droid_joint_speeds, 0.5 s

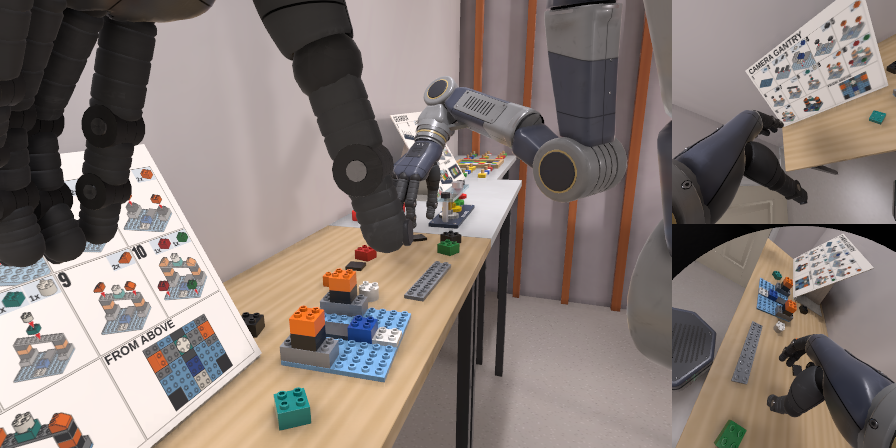R joints 95 7 -42 101 44 -114 -95, 292 -345 94, 1 0 -100, 54 84 1, 55, tips 15 11 124, 24 82 125, 6 81 126, -10 41 65, -21 39 59. L joints 37 14 -1 135 24 -115 -20, 349 310 260, 0 0 -100, -100 0 0, 96, tips 15 12 123, 21 -106 124, 4 -106 125, -13 -107 122, -28 -104 102. Torso joints 697. Base. Camera 276 452 296, 21 -94 -26, -98 -20 -5

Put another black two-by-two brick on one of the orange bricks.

[0.08, 0.32, 0.45, -0.46, 0.03, 0.02, -0.23, 0.42, 0.000, 0.000, 0.000, 0.000, 0.000, 0.000, 0.000, 0.000, 0.000, 0.000, -0.002, 0.002, 0.000, 0.000, 0.000, 0.00, 0.00, 0.00, 0.00, 0.00, 0.00, 0.00, 0.00, 0.000, 0.000, 0.000, 0.000, 0.000, 0.000, 0.000, 0.000, 0.000, 0.000, 0.000, 0.000, 0.000, 0.000, 0.000, 0.000, 0.000, 0.000, 0.000]
